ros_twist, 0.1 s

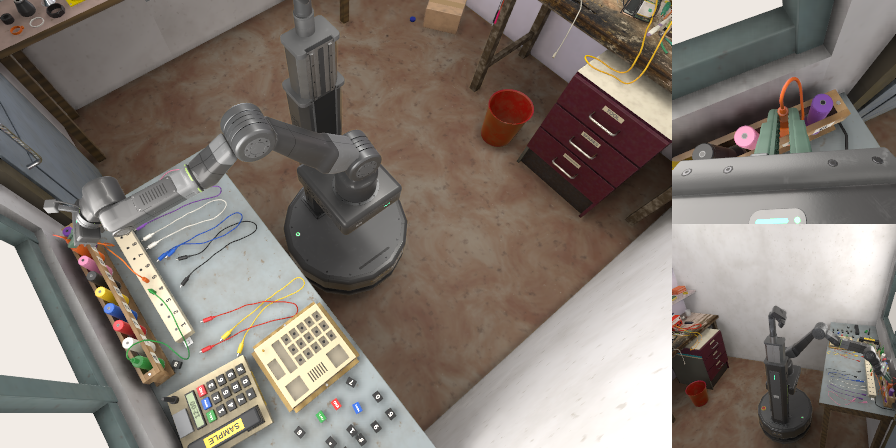R -136 -791 153, -24 -68 -69, -95 32 1, 10. Base. Camera 617 -469 1155, -34 23 -91, 60 80 -2

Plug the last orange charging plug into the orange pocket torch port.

twist: {linear: {x: -0.001, y: 0.002, z: -0.040}, angular: {x: 0.00, y: 0.00, z: 0.00}}
gripper: {position: 0.000}
cmd_vel: {linear: {x: 0.000, y: 0.000}, angular: {z: 0.00}}
